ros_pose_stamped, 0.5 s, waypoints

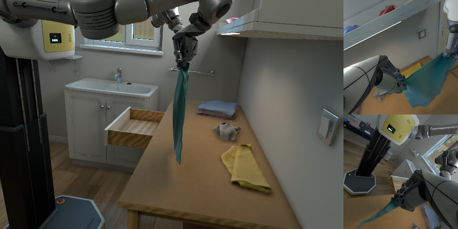R 661 -116 1264, 0 14 -99, -77 63 8, 0, tips 17 39 134, 26 53 135, 9 54 137, -11 52 132. L 662 72 1262, -1 -21 -98, -100 0 1, 0, tips 17 -42 135, 27 -53 135, 9 -55 136, -11 -51 132. Base. Camera 735 -962 1363, -10 94 -33, 99 14 8
right_pose: {position: {x: 0.6614, y: -0.1158, z: 1.2639}, orientation: {x: -0.423, y: 0.903, z: 0.061, w: 0.031}}
right_gripper: {position: 0.0000}
right_thumb: {thumb_x: 0.0167, thumb_y: 0.0394, thumb_z: 0.1344}
right_index: {index_x: 0.0263, index_y: 0.0528, index_z: 0.1353}
right_middle: {middle_x: 0.0090, middle_y: 0.0539, middle_z: 0.1371}
right_ring: {ring_x: -0.0109, ring_y: 0.0517, ring_z: 0.1317}
left_pose: {position: {x: 0.6618, y: 0.0717, z: 1.2624}, orientation: {x: 0.702, y: -0.704, z: 0.072, w: 0.077}}
left_gripper: {position: 0.0000}
left_thumb: {thumb_x: 0.0171, thumb_y: -0.0424, thumb_z: 0.1352}
left_index: {index_x: 0.0271, index_y: -0.0528, index_z: 0.1353}
left_middle: {middle_x: 0.0091, middle_y: -0.0551, middle_z: 0.1362}
left_ring: {ring_x: -0.0109, ring_y: -0.0512, ring_z: 0.1316}
base: {forward: 0.0000, left: 0.0000, turn_left: 0.000}

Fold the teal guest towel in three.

right_pose: {position: {x: 0.6613, y: -0.1159, z: 1.2640}, orientation: {x: -0.423, y: 0.903, z: 0.060, w: 0.031}}
right_thumb: {thumb_x: 0.0207, thumb_y: 0.0739, thumb_z: 0.1182}
right_index: {index_x: 0.0189, index_y: 0.0326, index_z: 0.1259}
right_middle: {middle_x: 0.0049, middle_y: 0.0408, middle_z: 0.1299}
right_ring: {ring_x: -0.0110, ring_y: 0.0515, ring_z: 0.1316}
left_pose: {position: {x: 0.6620, y: 0.0713, z: 1.2639}, orientation: {x: 0.702, y: -0.704, z: 0.072, w: 0.077}}
left_thumb: {thumb_x: 0.0221, thumb_y: -0.0794, thumb_z: 0.1173}
left_index: {index_x: 0.0188, index_y: -0.0331, index_z: 0.1258}
left_middle: {middle_x: 0.0058, middle_y: -0.0426, middle_z: 0.1293}
